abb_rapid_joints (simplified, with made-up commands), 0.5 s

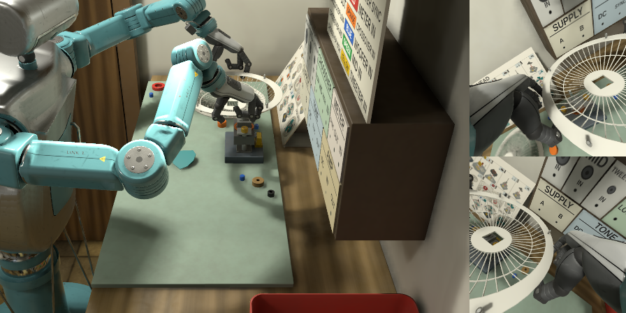R joints 99 11 -59 90 53 -95 66, 590 18 1021, -2 20 -98, 100 8 0, 39, tips 15 10 115, 15 84 116, 6 44 74. L joints 104 61 -67 109 75 -81 56, 570 266 1020, 1 -21 -98, -100 -9 1, 40, tips 15 -9 115, 15 -84 117, 6 -44 74. Torso joints 191. Base. Camera 573 -1144 1671, 1 84 -54, 100 -1 1
T_ROB_R: MoveAbsJ [98.5,11.0,-59.5,90.4,52.6,-95.3,66.0], v10, fine, tool0;
T_ROB_R: g_MoveTo 39.3;
T_ROB_R: Set_thumb [15.1,9.6,114.8];
T_ROB_R: Set_index [14.7,84.1,115.7];
T_ROB_R: Set_middle [6.0,43.6,74.4];
T_ROB_L: MoveAbsJ [104.2,60.8,-67.2,109.0,75.0,-80.9,56.2], v10, fine, tool0;
T_ROB_L: g_MoveTo 40.0;
T_ROB_L: Set_thumb [15.2,-8.9,115.5];
T_ROB_L: Set_index [15.3,-84.0,116.5];
T_ROB_L: Set_middle [6.4,-43.8,73.7];
Set_torso [190.8];
Set_base [0.0,0.0,0.0];

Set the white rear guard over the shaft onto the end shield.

T_ROB_R: MoveAbsJ [103.8,-1.7,-63.9,69.3,52.1,-86.9,62.1], v200, fine, tool0;
T_ROB_R: g_MoveTo 39.7;
T_ROB_R: Set_thumb [17.1,8.9,115.9];
T_ROB_R: Set_index [15.8,84.1,116.7];
T_ROB_R: Set_middle [6.0,43.6,74.3];
T_ROB_L: MoveAbsJ [102.8,63.3,-65.7,97.2,77.5,-77.5,42.8], v150, fine, tool0;
T_ROB_L: g_MoveTo 39.1;
T_ROB_L: Set_thumb [16.1,-9.7,115.5];
T_ROB_L: Set_index [16.2,-83.8,116.5];
T_ROB_L: Set_middle [6.4,-43.8,73.8];
Set_torso [192.0];
Set_base [0.0,-0.1,0.0];
